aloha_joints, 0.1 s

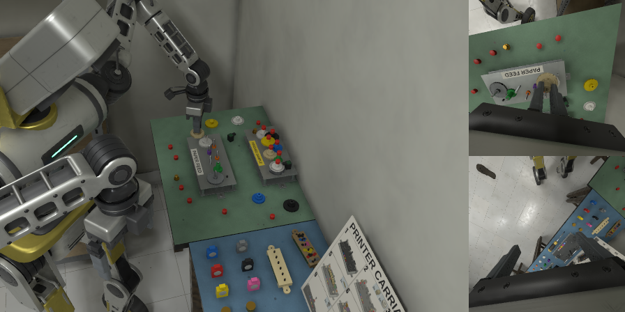R joints 133 37 -102 102 -54 97 -117, 379 -139 437, 0 0 -100, 0 100 0, 110. L joints 51 125 -95 126 86 -47 20, 137 495 123, 0 1 -100, -33 95 1, 13. Torso joints 479. Base. Camera 733 -484 1129, -30 64 -70, 88 47 5
[0.886, 2.188, -1.654, 2.197, 1.505, -0.821, 0.351, 0.12, 2.315, 0.647, -1.787, 1.776, -0.949, 1.696, -2.038, 1.00, 0.479, 0.000, 0.000, 0.000]

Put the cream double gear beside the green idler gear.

[0.891, 2.062, -1.561, 2.223, 1.448, -0.905, 0.567, 0.07, 2.315, 0.646, -1.787, 1.775, -0.949, 1.697, -2.038, 1.00, 0.478, 0.000, 0.000, 0.000]
